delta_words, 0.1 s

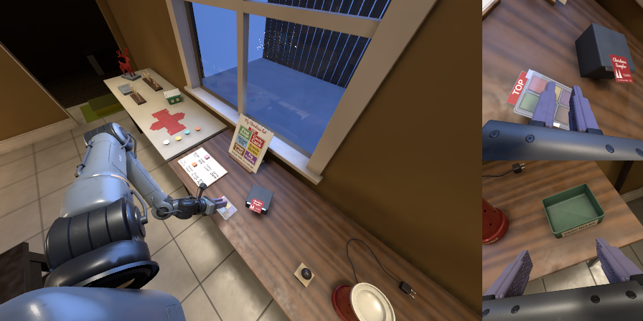R 386 702 -311, 61 71 35, 50 0 -86, 94. L -94 755 348, 64 65 42, 73 -34 -59, 23. Base. Head 59 51. Camera 838, 0 77 64, 100 0 0

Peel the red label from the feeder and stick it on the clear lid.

R right 0 L right 24 up 5 near 12 tipnear 10 ccw 8 tipright 12 open 7 B500500500
